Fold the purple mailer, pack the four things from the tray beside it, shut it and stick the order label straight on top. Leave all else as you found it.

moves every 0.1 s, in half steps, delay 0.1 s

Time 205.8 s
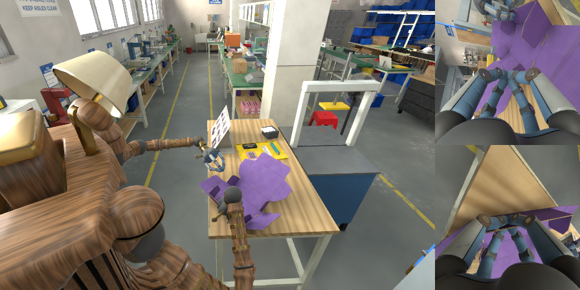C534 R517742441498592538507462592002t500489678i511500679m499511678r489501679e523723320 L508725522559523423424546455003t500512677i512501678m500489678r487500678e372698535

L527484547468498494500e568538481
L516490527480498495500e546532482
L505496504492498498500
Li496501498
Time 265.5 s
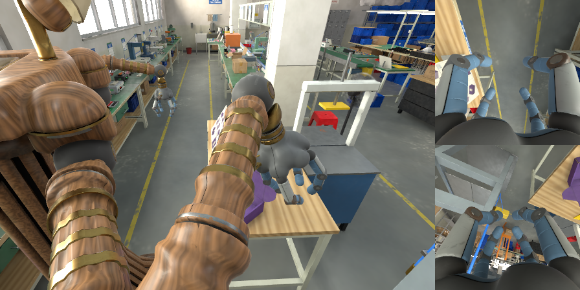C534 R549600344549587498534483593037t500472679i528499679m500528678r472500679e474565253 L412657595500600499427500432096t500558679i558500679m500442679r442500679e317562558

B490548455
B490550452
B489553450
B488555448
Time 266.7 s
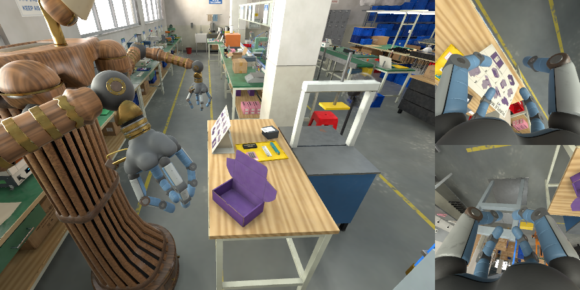C534 R475600338543587475573483567037t500472679i528499679m500528678r472500679e371565289 L469657624500600499404500473096t500558679i558500679m500442679r442500679e364562632

B487567437
B487567437
B487567437
B487566438
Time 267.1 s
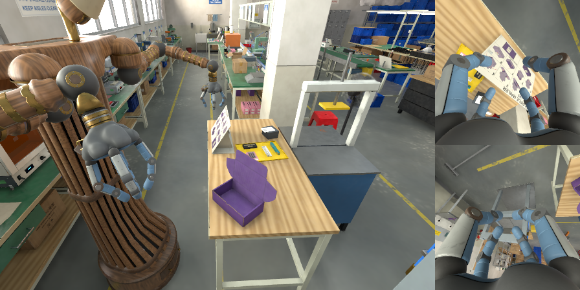C534 R442600347537587466585483549037t500472679i528499679m500528678r472500679e326565326 L498657628500600499400500495096t500558679i558500679m500442679r442500679e402562660

B487565439
B487564439
L498498499 B487563440
B487562442
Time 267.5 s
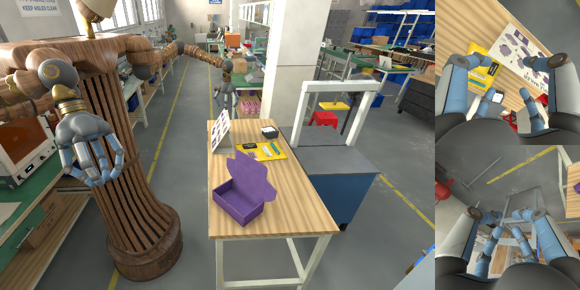C534 R416600360530587460593483533037t500472679i528499679m500528678r472500679e298565361 L523657626500600499401500513096t500558679i558500679m500442679r442500679e434562675

B488560444
B488558446
B489555448
B489553450
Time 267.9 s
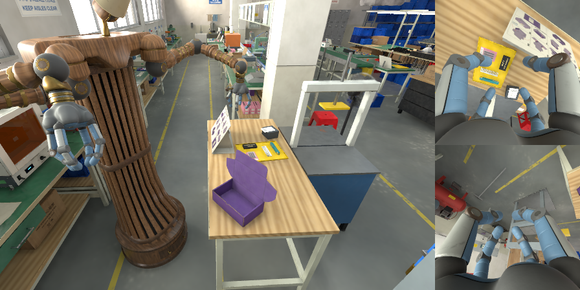C534 R396600377523587456597483517037t500472679i528499679m500528678r472500679e279565396 L545657621499600499404500529096t500558679i558500679m500442679r442500679e466562684

B489550452
B490547455
B491544459
B491541462
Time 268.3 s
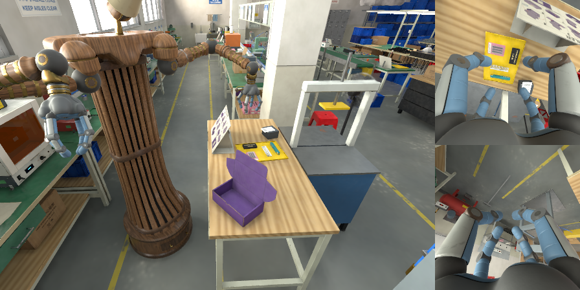C534 R380600392516587453599483503037t500472679i528499679m500528678r472500679e268565428 L562657613499600499409500542096t500558679i558500679m500442679r442500679e492562687

B491537465
B492533468
B493530471
B494526475
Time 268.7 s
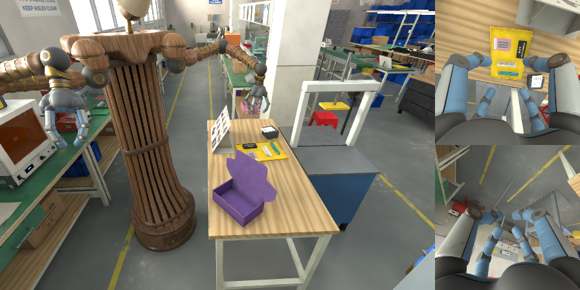C534 R371600404512587452598483494037t500472679i528499679m500528678r472500679e262565451 L573657606499600499414500551096t500558679i558500679m500442679r442500679e511562687

B495522479
B496518483
B496514486
B497510490
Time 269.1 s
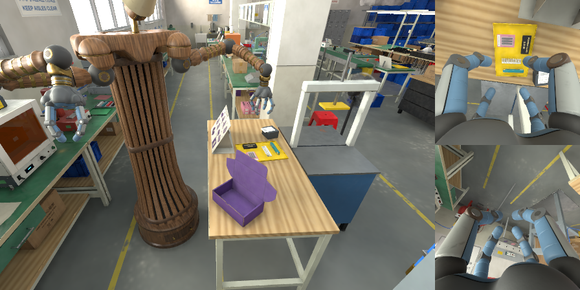C534 R366600411509587451598483488037t500472679i528499679m500528678r472500679e260565464 L580657602499600499417500556096t500558679i558500679m500442679r442500679e522562686

B499506495
hold
hold
hold
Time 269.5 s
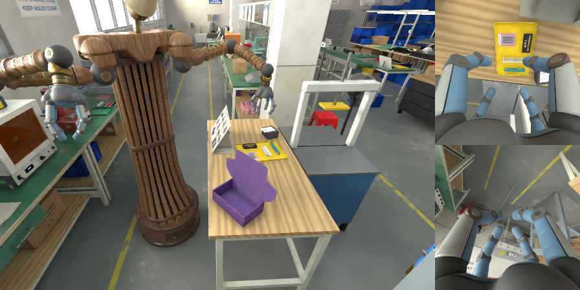C534 R366600412508587451598483487037t500472679i528499679m500528678r472500679e260565466 L581657601499600499417500556096t500558679i558500679m500442679r442500679e524562685

hold
hold
hold
Le503486495
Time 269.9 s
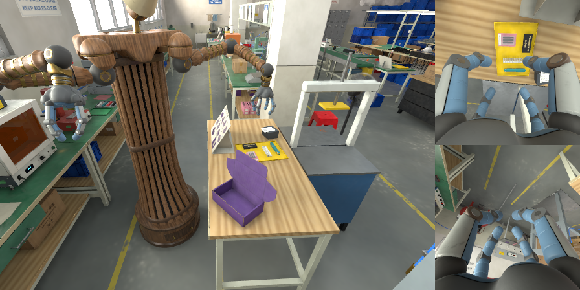C534 R365600412508587451598483487037t500472679i528499679m500528678r472500679e260565466 L580657601499600499417500556096t500558679i558500679m500442679r442500679e524562685

Le506472487
Le506474487
hold
hold
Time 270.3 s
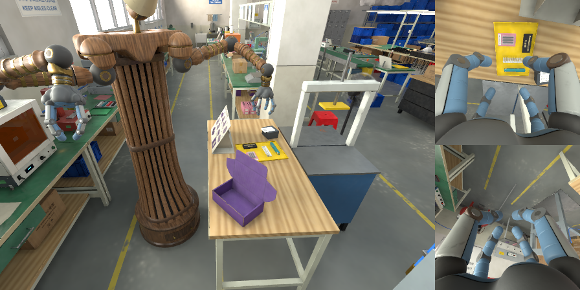C534 R366600412508587451598483487037t500472679i528499679m500528678r472500679e260565466 L580657601499600500417500556096t500558679i558500679m500442679r442500679e524558684

hold
hold
Le503476488
Le506454478
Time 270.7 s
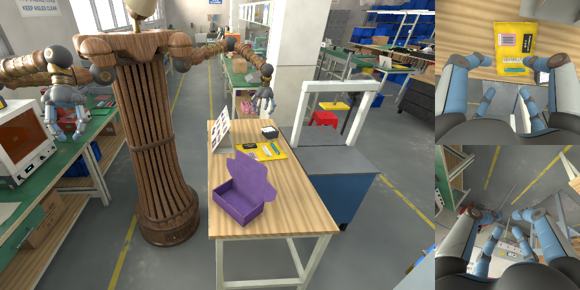C534 R366600413508587451598483487037t500472679i528499679m500528678r472500679e260565466 L581657601499600499417500556096t500558679i558500679m500442679r442500679e524556683

Le505444474
Le504444473
Le504448471
Le503448469
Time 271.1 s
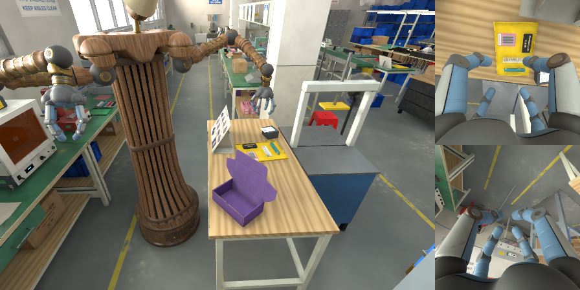C534 R366600412508587451598483487037t500472679i528499679m500528678r472500679e260565466 L580657601499600500417500556096t500558679i558500679m500442679r442500679e524544678

Le504448467
Le504462473
hold
hold
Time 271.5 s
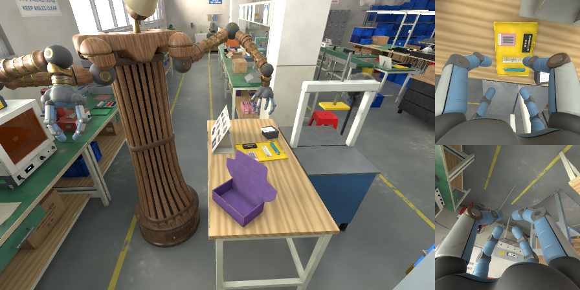C534 R365600412508587451598483487037t500472679i528499679m500528678r472500679e260565466 L580657601499600500417500556096t500558679i558500679m500442679r442500679e525536673

hold
hold
hold
L496544500t500502500i502500500m500498500r498500500e517524492
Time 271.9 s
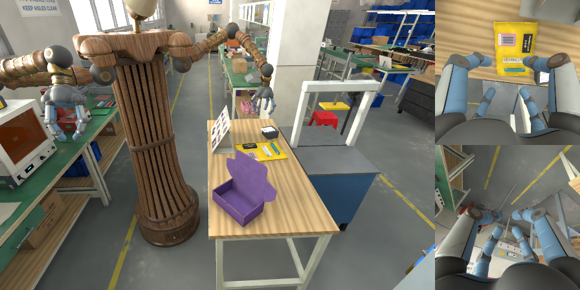C534 R366600412508587451598483487037t500472679i528499679m500528678r472500679e260565466 L580657601499600499417500556096t500558679i558500679m500442679r442500679e525536673

L493588501t500503500i503500500m500497500r497500500e532552488
L491608500t500503500r497500500e533564491
L492606503501500498500e531564490
L492604503501502498500e529566489
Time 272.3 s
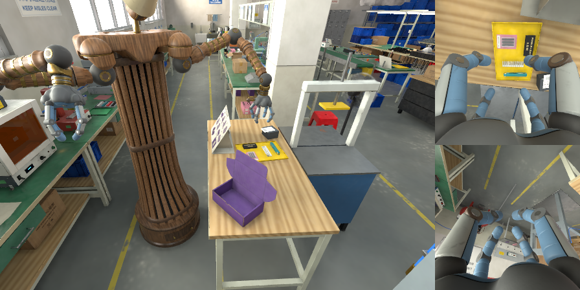C534 R366600412508587451598483487037t500472679i528499679m500528678r472500679e260565466 L579679601499600500418499557102t500561679i560500679m500440679r440500679e531548672

L492602503e528568487
L491604500e526574486
L493604501e522572486
L496604500e521578483
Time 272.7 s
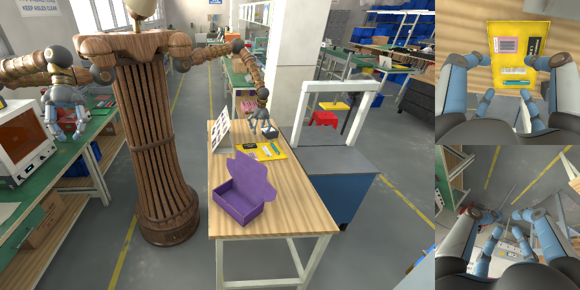C534 R365600412509587451598483487037t500472679i528499679m500528678r472500679e260565466 L578702601499600500418499557102t500561679i560500679m500440679r439500679e536564669

L497602501e521580479
L497602501e518574480
L495598502e512574479
L496560500499502497500
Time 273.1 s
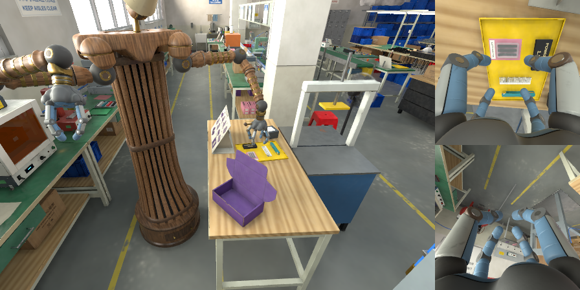C534 R366601412508587451598483487037t500472679i528499679m500528678r472500679e260565466 L578725601499600500418499557102t500561679i560500679m500440679r439500679e540581665

hold
L497496503501500498500
hold
hold
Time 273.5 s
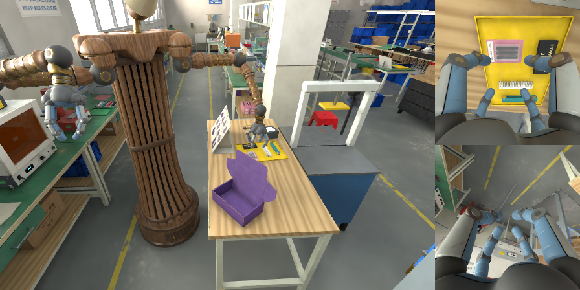C534 R365600412508587451598483487037t500472679i528499679m500528678r472500679e260565466 L578727601500600500418500558102t500561679i560500679m500439679r439500679e540583665

L500498500
hold
hold
L502498501
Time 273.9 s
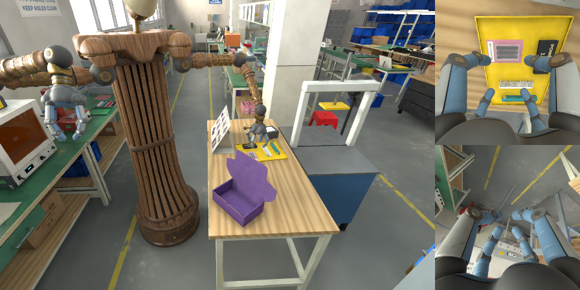C534 R366600412508587451598483487037t500472679i528499679m500528678r472500679e260565466 L578727601500600500418500558102t500561679i560500679m500439679r439500679e540583664

hold
hold
hold
L477540498e487556514
L457578493500502500500
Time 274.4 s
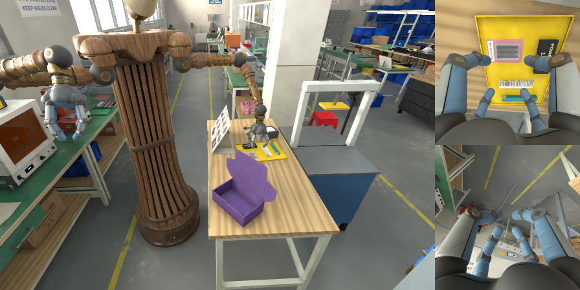C534 R365600412508587451598483487037t500472679i528499679m500528678r472500679e260565466 L578727601500600500418500558102t500561679i560500679m500439679r439500679e539587666

L457588493e487586500
L473574496e481584502
L485568500e479578502
L494556499e489556491
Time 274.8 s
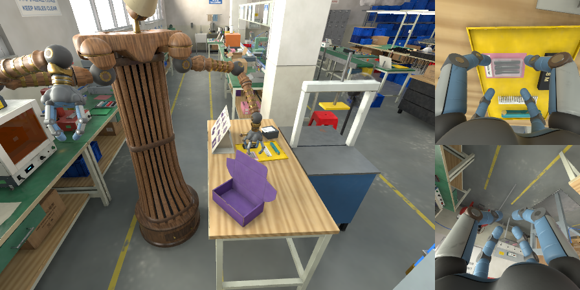C534 R366600412508587451598483487037t500472679i528499679m500528678r472500679e260565466 L571746600499600500419500559102t500561679i561500679m500439679r439500679e535605666

L497532501e499526488
hold
hold
Lt500497500i497500500m500502500r502500500
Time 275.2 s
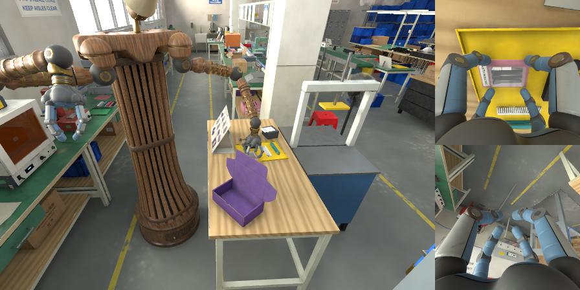C534 R366600412508587451598483487037t500472679i528499679m500528678r472500679e260565466 L571752600500600500419500559102t500561679i561500679m500439679r439500679e534608665

Lt500495500i495500500m500505500r505500500
Lt500495500i495500500
Lt500495500i495500500m500505500r505500500
Lt500495500i495500500m500505500r505500500
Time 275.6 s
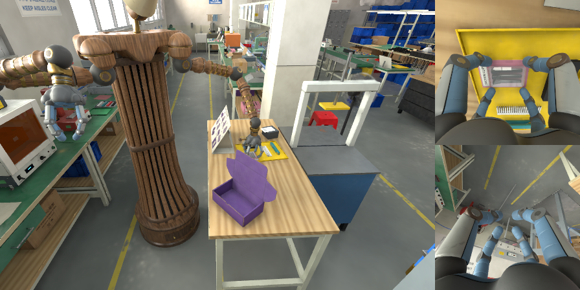C534 R366600412508587451598483487037t500472679i528499679m500528678r472500679e260565466 L570752600500600500419500559093t500556679i556500679m500444679r443500679e535608665

Lt500495500i495500500m500505500r505500500
Lt500495500i495500500m500505500r504500500
Lt500495500i495500500m500505500r505500500
Lt500497499i495500499m500504499r504500499
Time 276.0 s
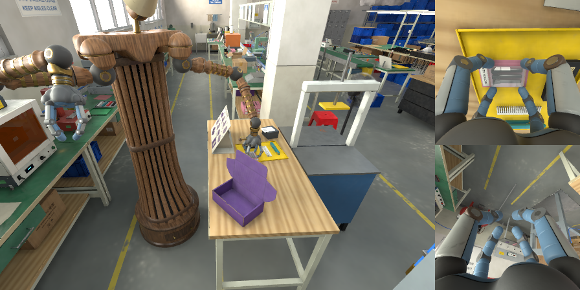C534 R365600412508587451598483487037t500472679i528499679m500528678r472500679e260565466 L570752600500600500419500558082t500550679i551500679m500449679r448499679e535608665

Lt500493498i489500497m500511497r511501497
Lt500489496i482500494m500517494r518501494
Lt500489496i483499494m501517495
Li485497495
Lt500489497i490494497m504515496r512506497
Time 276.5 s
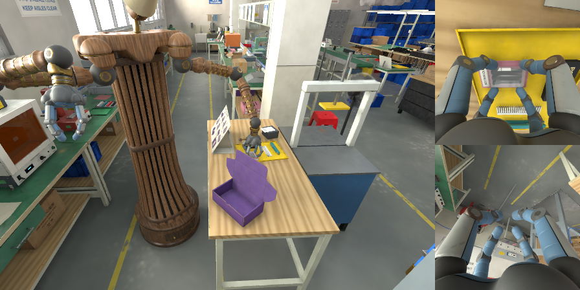C534 R366600412508587451598483487037t500472679i528499679m500528678r472500679e260565466 L570752600500600500419500558075t500548678i544504677m496453677r454495677e535608665

Lt500490497i490493497m506512496r511508497
Li490492497m507512496r511509497
hold
Li490492497m508512496r512510497
hold
Li490491497r512511496
hold
L497498501i490490497m509512496r512513496
hold
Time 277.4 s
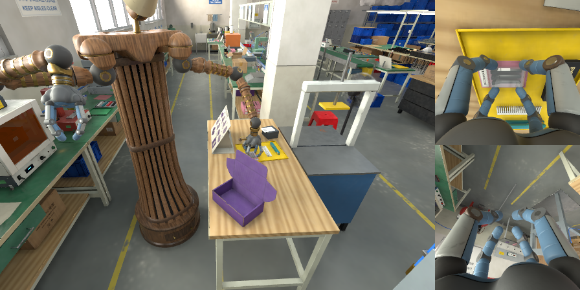C534 R366600412508587451598483487037t500472679i528499679m500528678r472500679e260565466 L570752600500600500419500559074t500548678i545503677m497454677r454497678e535608665

L497498501
Li489489496m511512496
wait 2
L497458501
L497416501
L499398502i489488496m512512496e505426522
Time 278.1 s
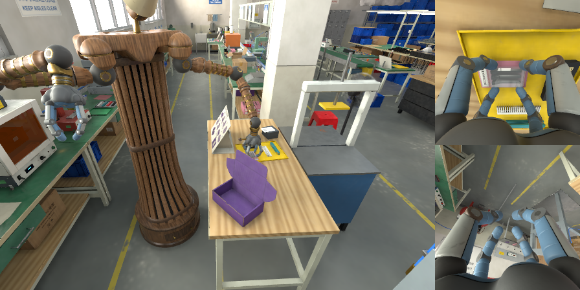C534 R366600412508587451598483487037t500472679i528499679m500528678r472500679e260565466 L570746600500600500419500558074t500547678i545503677m497454677r454497678e534602668

L497400501e505424518
L499398502e501428518
L497400501e495430520
L496402498e495434515
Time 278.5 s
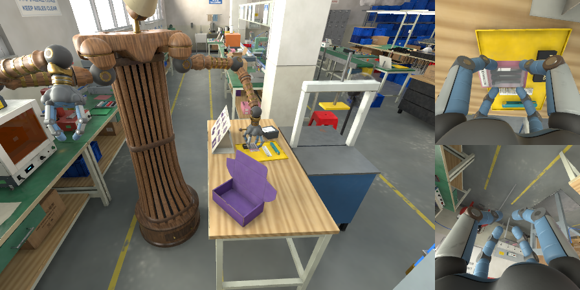C534 R365600412508587451598483487037t500472679i528499679m500528678r472500679e260565466 L570724600501600500419500559074t500547678i545502677m497454677r454497678e534586673

L491404496e496434514
L470414479499502502500e498438504
L448426465499504502500
L430448450500508500500
